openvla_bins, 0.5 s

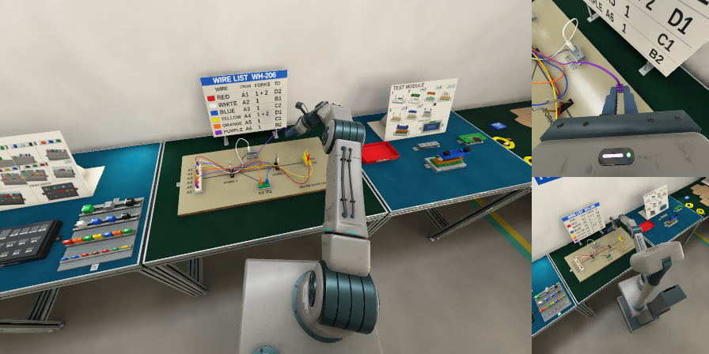R 117 -230 1005, -61 25 75, 40 -71 57, 11. Base. Camera 1605, 0 -62 -78

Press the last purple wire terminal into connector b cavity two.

93 118 88 127 113 110 14 128 128 128
